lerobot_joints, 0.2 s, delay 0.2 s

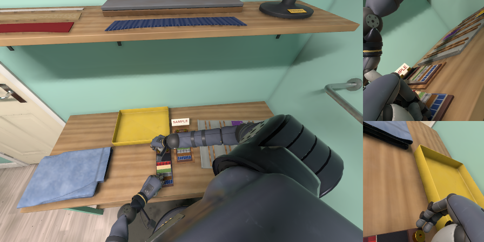R joints 15 42 -54 95 11 -39 44, 468 -196 46, 4 2 -100, 96 28 4, 26, tips 15 27 124, 23 67 125, 6 67 126, -10 40 66, -22 39 59. L joints 1 12 -48 76 90 -29 -94, 315 -108 17, 12 -49 -87, -20 84 -50, 0, tips 21 -44 80, 17 -50 125, 6 -44 74, -10 -40 66, -22 -38 60. Torso joints 871. Base. Head -42 52. Camera 105 -51 795, 46 -41 -79, -67 -74 0
{"right_j1.pos": 14.8, "right_j2.pos": 42.1, "right_j3.pos": -54.0, "right_j4.pos": 95.0, "right_j5.pos": 10.9, "right_j6.pos": -38.9, "right_j7.pos": 43.7, "right_grip.pos": 27, "right_thumb_x.pos": 15.1, "right_thumb_y.pos": 26.5, "right_thumb_z.pos": 124.0, "right_index_x.pos": 23.4, "right_index_y.pos": 67.0, "right_index_z.pos": 125.0, "right_middle_x.pos": 6.3, "right_middle_y.pos": 67.2, "right_middle_z.pos": 125.6, "right_ring_x.pos": -10.0, "right_ring_y.pos": 39.8, "right_ring_z.pos": 65.9, "right_little_x.pos": -21.8, "right_little_y.pos": 39.2, "right_little_z.pos": 59.2, "left_j1.pos": 0.8, "left_j2.pos": 11.6, "left_j3.pos": -48.3, "left_j4.pos": 76.4, "left_j5.pos": 90.3, "left_j6.pos": -28.9, "left_j7.pos": -93.6, "left_grip.pos": 0, "left_thumb_x.pos": 21.4, "left_thumb_y.pos": -44.2, "left_thumb_z.pos": 80.1, "left_index_x.pos": 16.8, "left_index_y.pos": -50.4, "left_index_z.pos": 125.2, "left_middle_x.pos": 6.4, "left_middle_y.pos": -43.7, "left_middle_z.pos": 74.4, "left_ring_x.pos": -10.3, "left_ring_y.pos": -40.3, "left_ring_z.pos": 66.0, "left_little_x.pos": -22.1, "left_little_y.pos": -38.4, "left_little_z.pos": 60.1, "t1.pos": 870.9, "forward.pos": 0.0, "left.pos": 0.0, "turn_left.pos": 0.0, "pan.pos": -42.1, "tilt.pos": 51.9}

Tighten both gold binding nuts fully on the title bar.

{"right_j1.pos": 14.8, "right_j2.pos": 42.1, "right_j3.pos": -54.0, "right_j4.pos": 94.9, "right_j5.pos": 10.9, "right_j6.pos": -38.9, "right_j7.pos": 43.7, "right_grip.pos": 14, "right_thumb_x.pos": 15.2, "right_thumb_y.pos": 32.0, "right_thumb_z.pos": 124.0, "right_index_x.pos": 23.4, "right_index_y.pos": 60.1, "right_index_z.pos": 125.1, "right_middle_x.pos": 6.3, "right_middle_y.pos": 59.2, "right_middle_z.pos": 124.9, "right_ring_x.pos": -10.1, "right_ring_y.pos": 39.9, "right_ring_z.pos": 65.8, "right_little_x.pos": -21.4, "right_little_y.pos": 39.1, "right_little_z.pos": 59.1, "left_j1.pos": 0.8, "left_j2.pos": 11.7, "left_j3.pos": -48.3, "left_j4.pos": 76.1, "left_j5.pos": 90.3, "left_j6.pos": -28.9, "left_j7.pos": -93.7, "left_grip.pos": 0, "left_thumb_x.pos": 21.4, "left_thumb_y.pos": -44.3, "left_thumb_z.pos": 80.2, "left_index_x.pos": 16.7, "left_index_y.pos": -50.6, "left_index_z.pos": 124.4, "left_middle_x.pos": 6.6, "left_middle_y.pos": -43.7, "left_middle_z.pos": 74.3, "left_ring_x.pos": -10.0, "left_ring_y.pos": -39.6, "left_ring_z.pos": 66.7, "left_little_x.pos": -22.0, "left_little_y.pos": -38.4, "left_little_z.pos": 60.1, "t1.pos": 870.7, "forward.pos": -0.1, "left.pos": -0.3, "turn_left.pos": 0.0, "pan.pos": -42.1, "tilt.pos": 51.9}
